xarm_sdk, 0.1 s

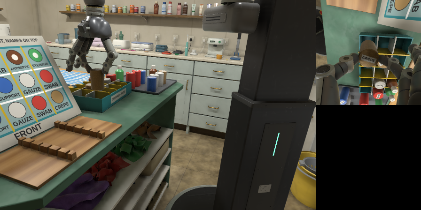R 134 567 963, 0 0 -100, 42 91 0, 42, tips 0 -33 176, 30 95 176, 0 32 178, -30 103 173. Base. Camera -705 506 1109, 93 -19 -33, -19 -98 5
arm.set_servo_cartesian([134.4, 567.2, 963.2, -179.7, 0.0, 155.1])
arm.set_gripper_position(234)
arm.move_thumb(0.0, -33.0, 175.6)
arm.move_index(30.3, 95.0, 176.4)
arm.move_middle(0.0, 32.1, 177.9)
arm.move_ring(-30.3, 102.9, 173.4)
base.move(0.0, 0.0, 0.0)

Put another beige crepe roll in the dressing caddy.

arm.set_servo_cartesian([135.9, 567.6, 939.0, -180.3, -0.3, 155.1])
arm.set_gripper_position(150)
arm.move_thumb(0.0, -13.0, 169.6)
arm.move_index(30.3, 95.8, 175.8)
arm.move_middle(0.0, 1.2, 166.8)
arm.move_ring(-30.3, 107.9, 170.0)
